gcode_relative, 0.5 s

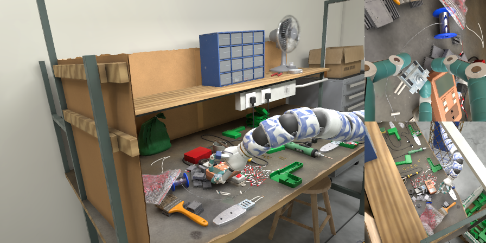R 858 231 107, 68 -27 -68, -3 -94 34, 35, tips 0 -30 147, 15 9 143, -24 14 146. Camera 796 1071 555, 19 -94 -27, -98 -17 -9

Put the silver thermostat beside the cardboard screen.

G91 G1 X-13.5 Y7.7 Z-50.9 A0.0 B-0.8 C-2.1 S19.6
